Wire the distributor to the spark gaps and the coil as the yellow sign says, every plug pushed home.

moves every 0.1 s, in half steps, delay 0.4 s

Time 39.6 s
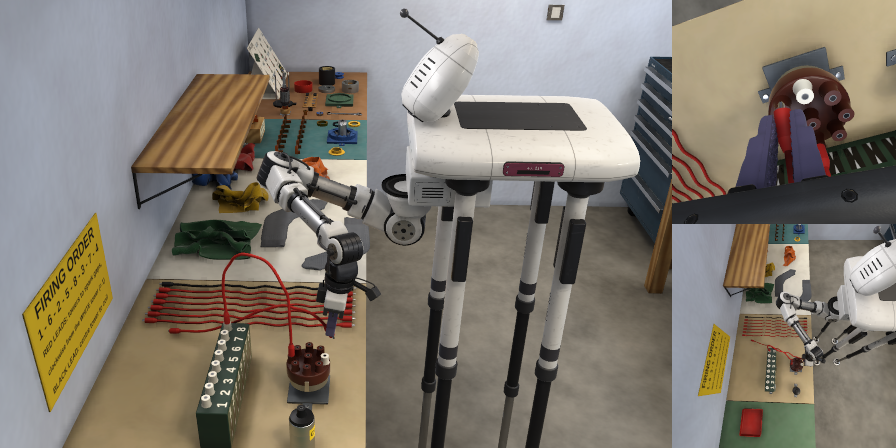C529 R494765581480598500489498401012e462696661

R458522486504498534500
R475520494502498523500
R488514499501498513500
hold
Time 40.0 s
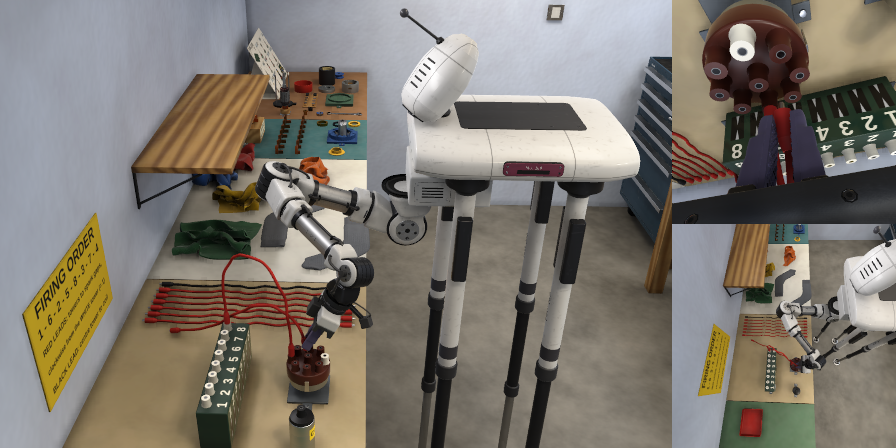C529 R480767571448585503494499400012e462697645

hold
hold
hold
R500500498
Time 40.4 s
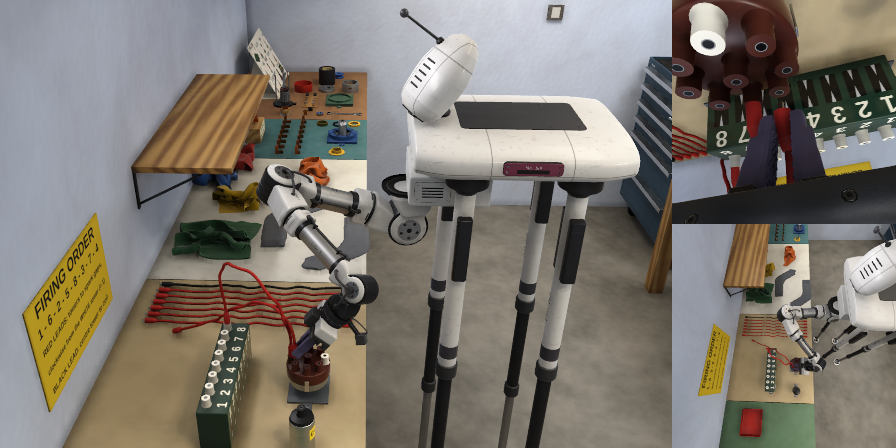C529 R475770570436577503495500400012e464696639

hold
hold
hold
R500500500
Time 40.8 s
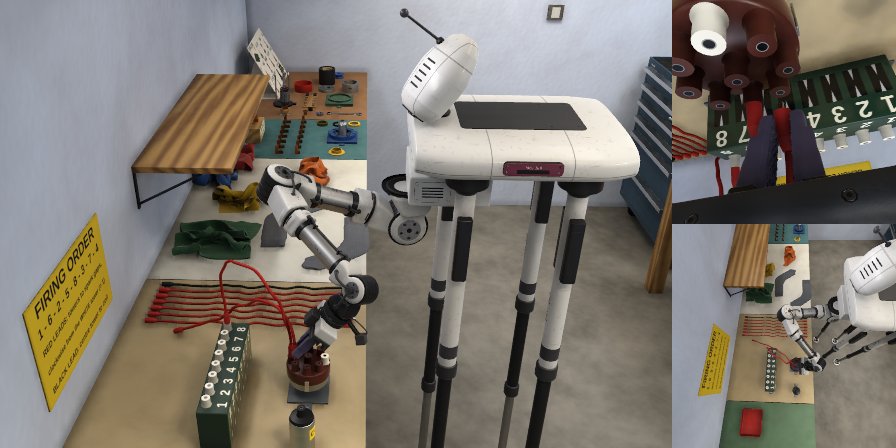C529 R475770570436577503495500400012e464696639

hold
hold
hold
R500504498
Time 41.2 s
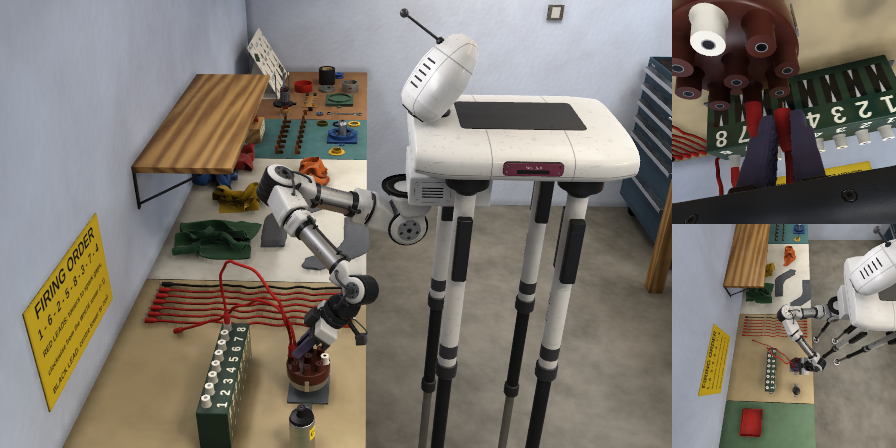C529 R475770570436577503495500400012e464696639

R499510498
R499512498
R498510500
R500508500
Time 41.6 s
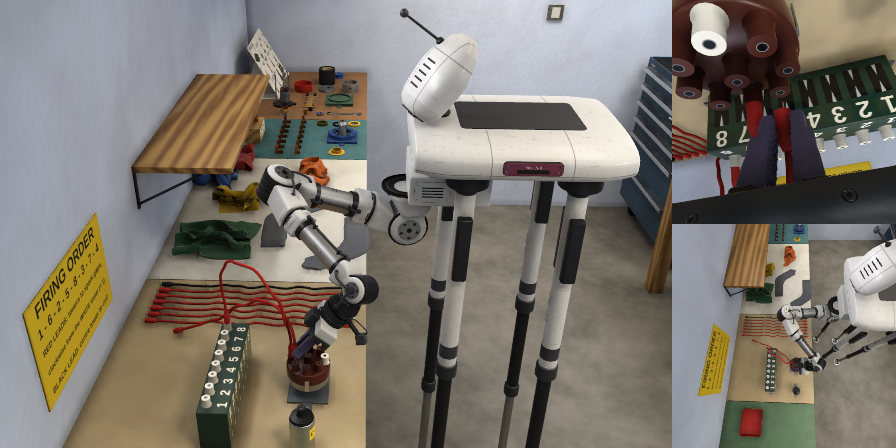C529 R475770570436577503495500400012e464696639

R500510500e503498495
R500516500
R500520500500500498500
R498526500501500494500
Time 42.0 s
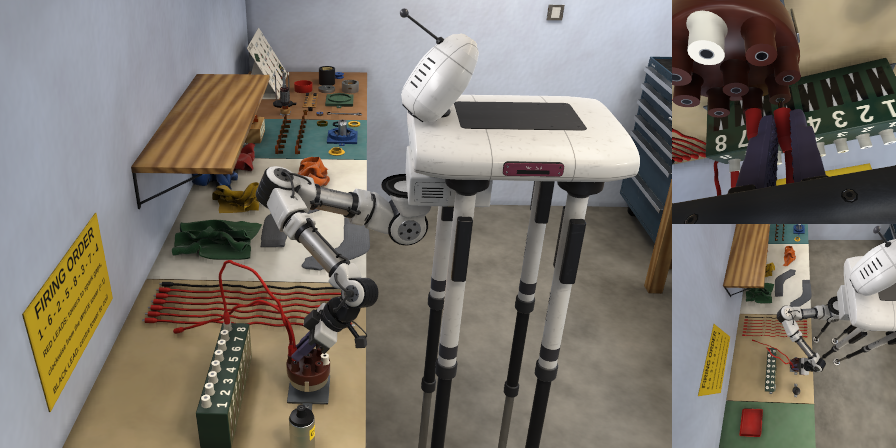C529 R475772570436577503495500400012e464697638

R498532500500500492500
R498536500500500492500
R498540500
R498536500
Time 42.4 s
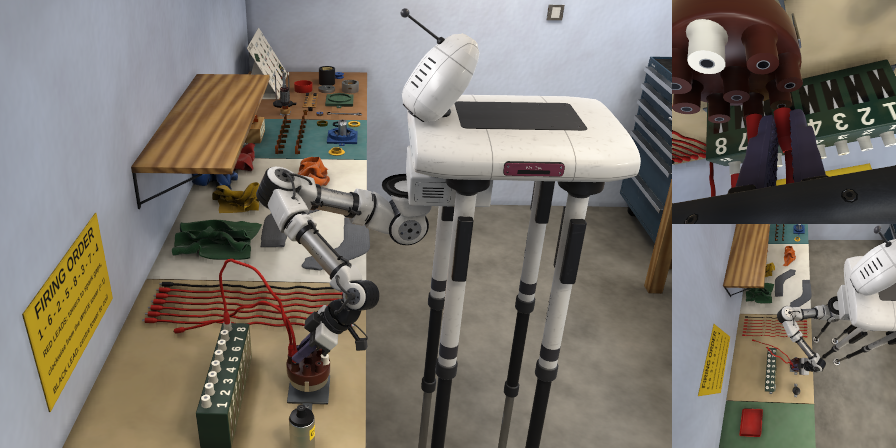C529 R475774570435576503495500400012e464697637

hold
hold
hold
R500518500501498494500
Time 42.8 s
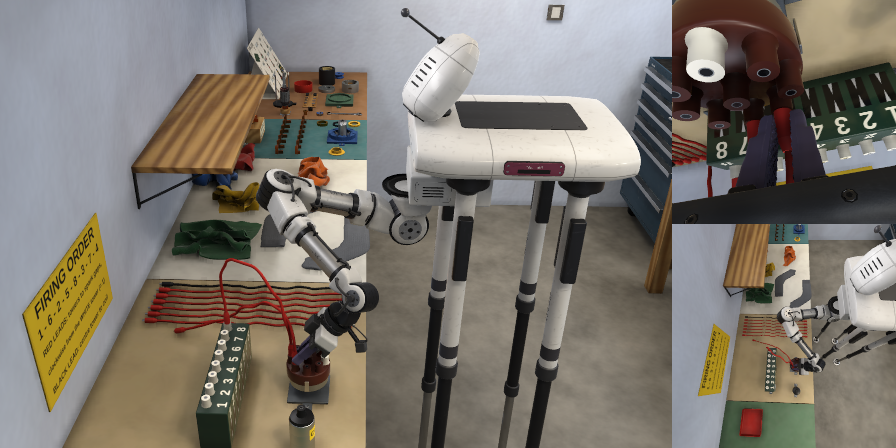C529 R475775570436576503495500400012e463699637

R500506500500498498510
R500504498500500498508
R500502498
hold
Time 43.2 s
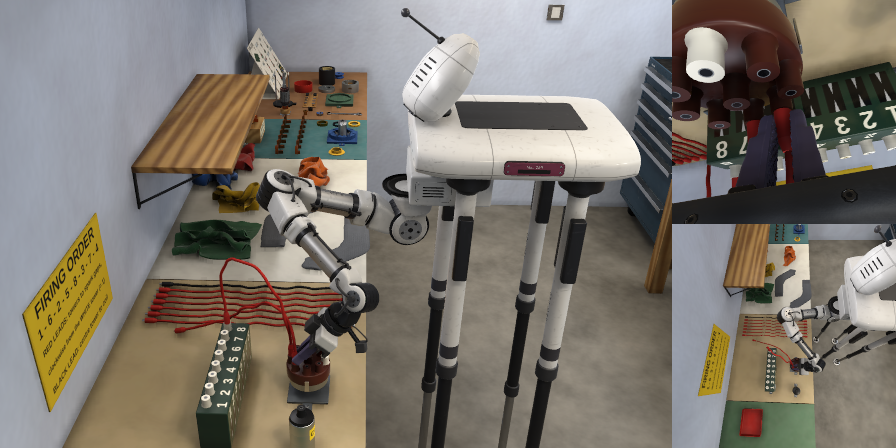C529 R475775570435576503495500400012e463699636

R500502500
hold
R504498501
R523488499e507486489
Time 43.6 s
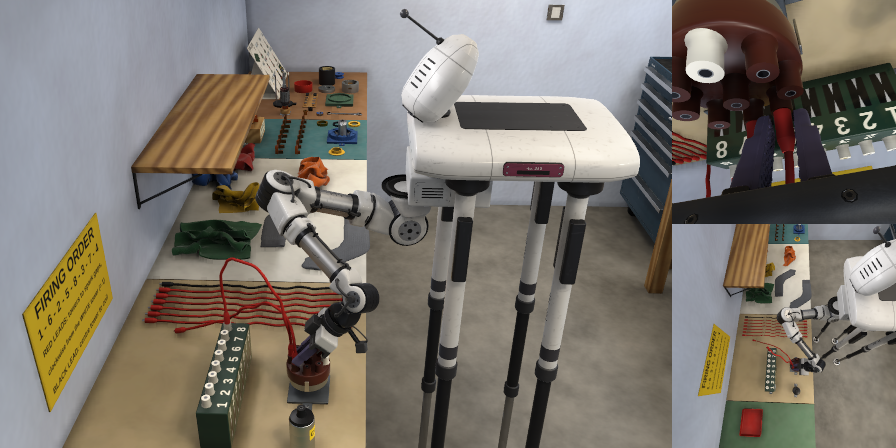C529 R475775570435576504495500400020e464699636

R542476498500496498500
R551470502500478490500
R542474513501458480511e477524567
R522482534504444468500e464544627
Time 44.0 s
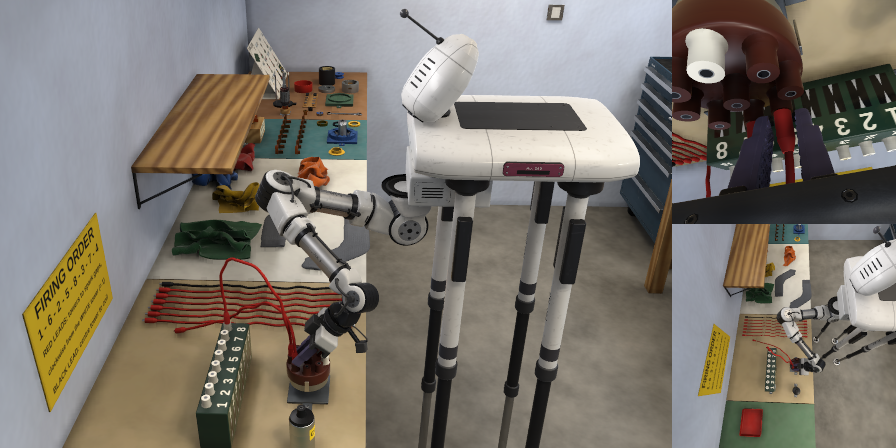C529 R475775570436577504495500400020e463699636

R503490556510440459535
R481496576514440458500
R466498586517442463535
R451500591518442469500
